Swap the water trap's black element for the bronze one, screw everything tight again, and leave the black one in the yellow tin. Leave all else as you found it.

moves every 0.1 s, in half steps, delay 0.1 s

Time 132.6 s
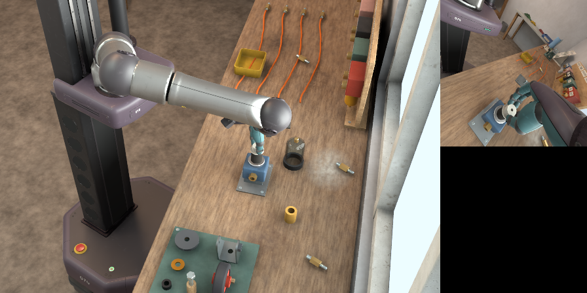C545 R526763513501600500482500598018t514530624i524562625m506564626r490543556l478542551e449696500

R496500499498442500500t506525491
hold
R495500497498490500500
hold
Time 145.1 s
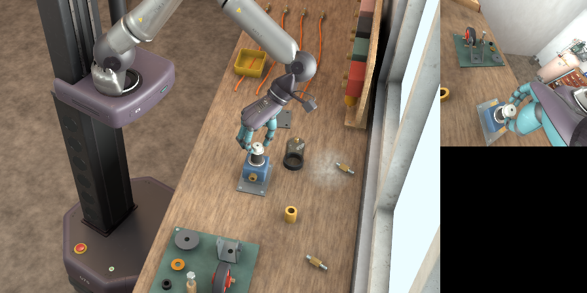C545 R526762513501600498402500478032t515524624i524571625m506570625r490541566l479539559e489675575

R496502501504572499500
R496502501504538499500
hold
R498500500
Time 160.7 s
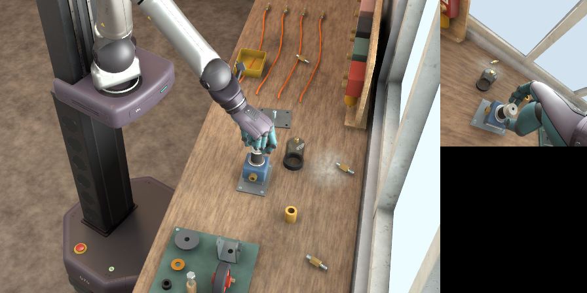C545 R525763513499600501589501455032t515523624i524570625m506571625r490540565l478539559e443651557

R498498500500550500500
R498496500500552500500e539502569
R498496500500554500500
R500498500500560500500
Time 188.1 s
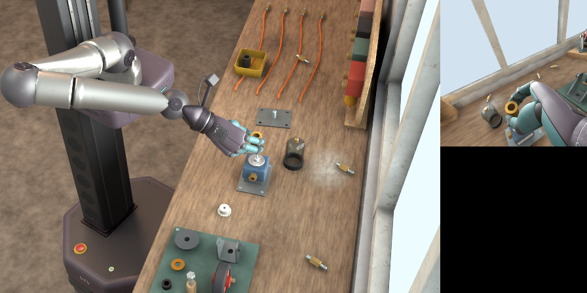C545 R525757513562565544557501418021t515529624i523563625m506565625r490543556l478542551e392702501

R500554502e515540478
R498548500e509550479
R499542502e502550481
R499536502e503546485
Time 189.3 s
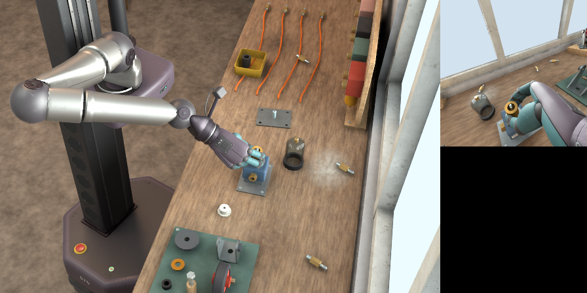C545 R525770513559569542557502418022t515528624i524564625m506566625r490543556l478542551e394713496

R486474495503500495500t500496500i499505500m500505500
R476454487505500488500t500489500i500513500m500511500r500498504l501498502
R473448484505498488500i500513500m500509500r500499504l501497503
R477456483502494491500t500494500i500509500m500505500r500498507l500498505e472440538
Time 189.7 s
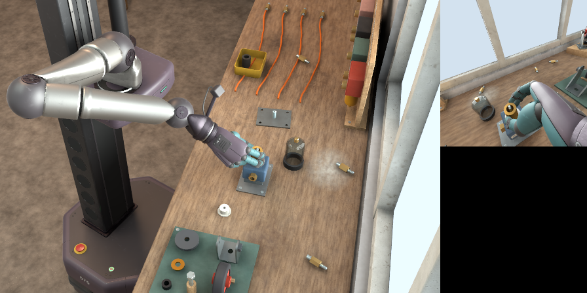C545 R523765512561566543557501418039t515520624i523573625m507575626r490542558l479541552e389708500

R482466486499492496500i500501500
R484472485497492497500r500500504l500500502e495426538
R485474489497490497500r500500502l501500502e511404547
R485474489497490497500r500500502e544364570
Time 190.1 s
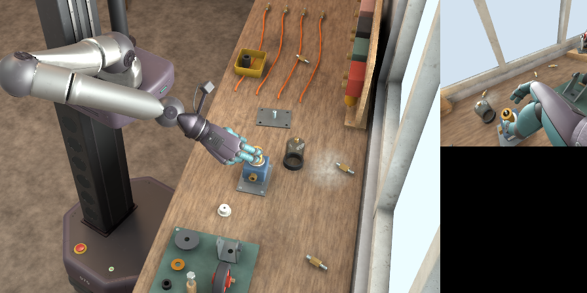C545 R520760509561565545560499420046t515517624i523578625m507577626r490541563l478539556e388695507

R487474479489486498500r500500502l500500502e583330597
R485474473480478503500r500500502l500500502e606336606
R484476469475470506500e600378591
R482480469470462511500
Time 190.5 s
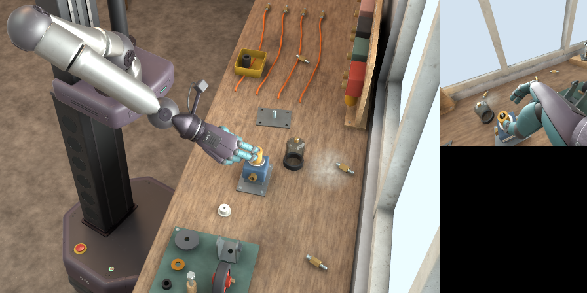C545 R518756506558567546566495425045t515517624i523577625m507577626r490541566l479539558e399674518

R480484460461452516500
R478486452449440521500
R477488448442432524500
R475490448438428525500
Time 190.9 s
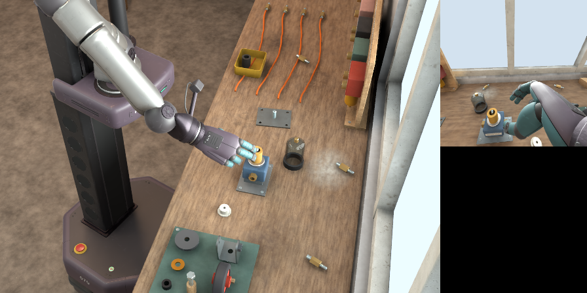C545 R514754499540581543584487447045t515517624i523577625m507577626r490541566l479539559e412663528

R475496448438428525500
R475510448440428523500
R476532452444428522500
R478558460451430518500
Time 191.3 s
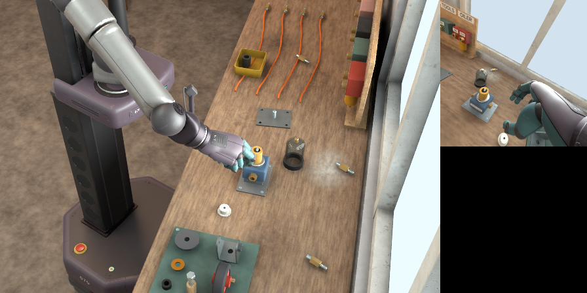C545 R508754488510598518600491497045t515517624i523577625m507577626r490541566l479539559e420662526

R485586473466442512500
R493598487481458507500
R497592497492474502500
R498568500498484500500
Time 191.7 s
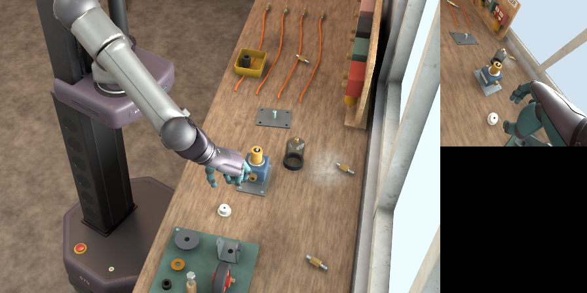C545 R505769483499600500595501531045t515517624i523577625m507577626r490541566l479539559e423670516

R499538502
R499514502
hold
hold
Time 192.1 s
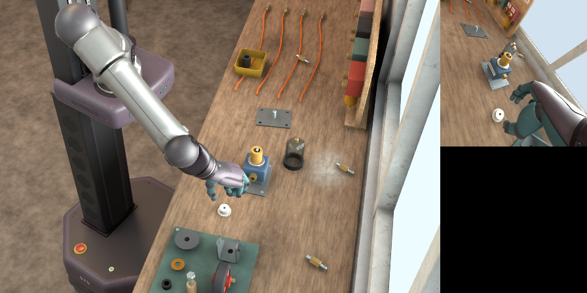C545 R505776483499600500593501536045t515517624i523577625m507577626r490541566l479539559e424673513

hold
R497518503t500501500i500498500m500498500
R496540501t500504500m500497499r500500499
R494560501t500500501i501500500m500499500r500499500
R496564501t500506499i500497499m500497499r500500499
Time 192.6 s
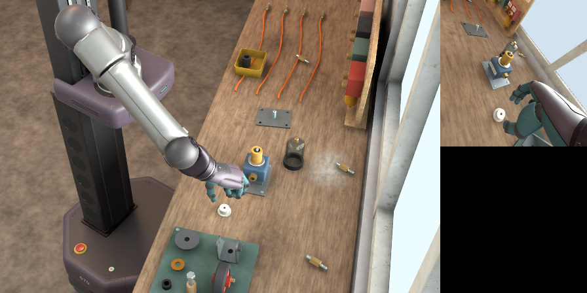C545 R505780483499600500593501536042t515519624i523576625m506575625r490541566l479539559e424676510

R499558502t500499500i500499500m500501500r499500500
R499548502
R499530502
R499514502
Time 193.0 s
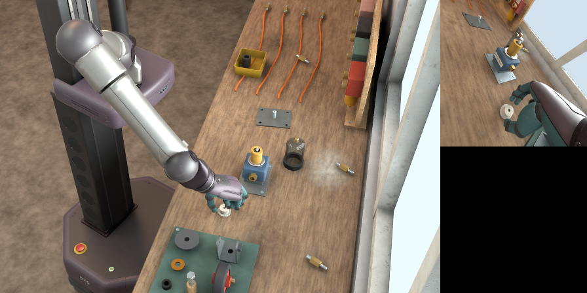C545 R505789483499600500594501535040t515519624i524575625m506575625r490540566l479539559e424680507

Rr501500500
hold
hold
Rt500512500i500488500m500489500
hold
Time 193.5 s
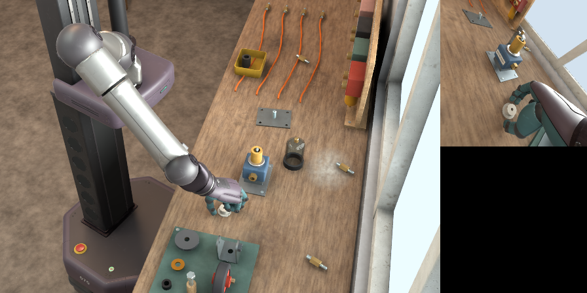C545 R505791483499600500594501535042t515518624i524575625m507575625r491540566l479539559e424681506

Rt500511500i500488500m500488500
Rt500503500m500495500
Rt501504499i499497499m500498499
Rt502518494i498492497m499493496r499500498l500500498
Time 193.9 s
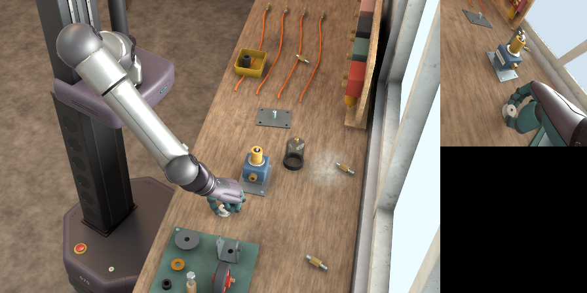C545 R505790483499600500594501535021t515527625i524563626m507565626r491540566l479539559e424681506

Rt504531488i498487495m499487494r500500497l501500497
Rt504533486i498484494m499484493
R498484500t504532486i498482493m499483492r500500497l501501497
R499458502500496500500m499482492r500500497
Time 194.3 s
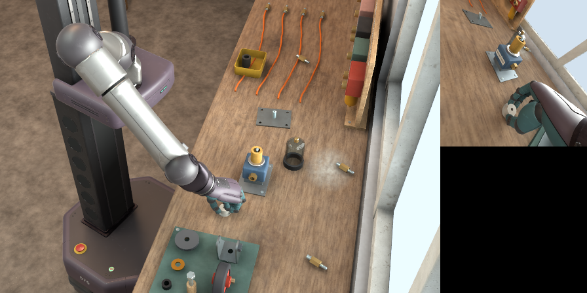C545 R505790483499600500594501535018t515531624i524563625m506565625r490540563l479539557e424681506

R500424502500490498500t505528489m500488495l500500498
R500394502500482500500t504525490i496483494m501490496r500500497l500500498
R501376504500472500500t504524491m501491497l500500498
R502368508500462500500t504523492i496484495m500492497r500501497l500501498
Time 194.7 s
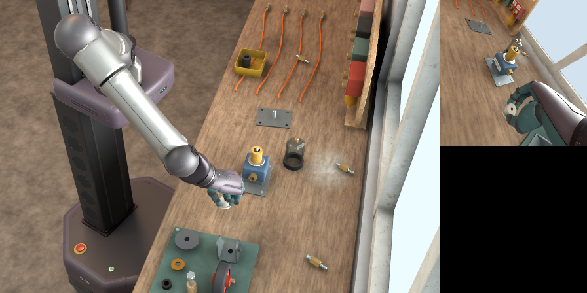C545 R505780483500600500592500540015t514532624i525563625m506561624r490540560l479540554e423676510

R512376524500444500500t504524491m499491496l500501498
R527394545500420500500t504522492i497485495m499492497
R543424568500398502500t504520493m500493497r499501499l500501499
R555454581500384502500t504519494i497486495r499501499
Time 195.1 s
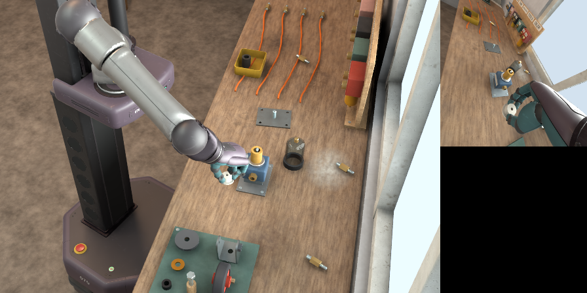C545 R507759486500600499576500565016t514532624i524563626m506561624r491541557l479541552e425672514

R559478591500380502500t504518494m500494497
R560492594500378502500t504518494i498487495m500494498r500501499
R558500593500380502500m500495498
R554508588500384502500t503520493i498486495m500494498r500501499
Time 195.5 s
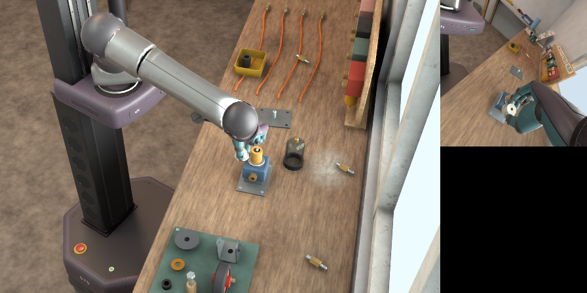C545 R517753500500600499516501599016t515531624i524563626m506561624r490542557l478541551e440678510

R544518570502400500500t503522492i497485495m500493497
R527530545502424500500t503523492i497484495
R511530520500452500500m500492497
R502520508500476500500i497484494
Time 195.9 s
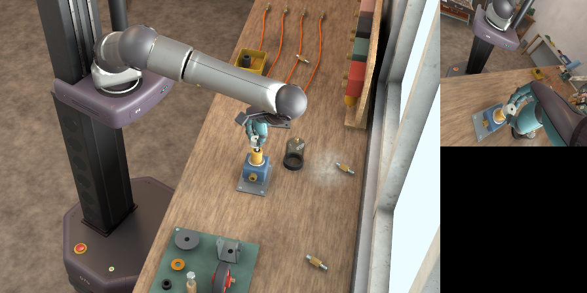C545 R525756512500600500456500590016t515531624i524563626m506561624r490543556l478541551e457685510

hold
R498502500500498500500t504521493i497485495m499493498
R498500500
Rt504520493i497486495m500494497
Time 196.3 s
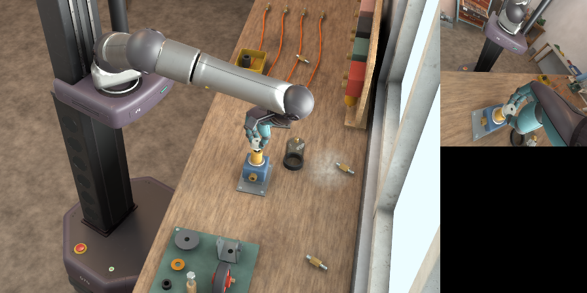C545 R526759513500600500446500584016t515531624i524563626m506561625r490543556l478541551e460687510

R499502502t503519494m500495497
R500510502t503518494i498486495
R500518502m500496498
R500522502t503520493i498486495m500495498
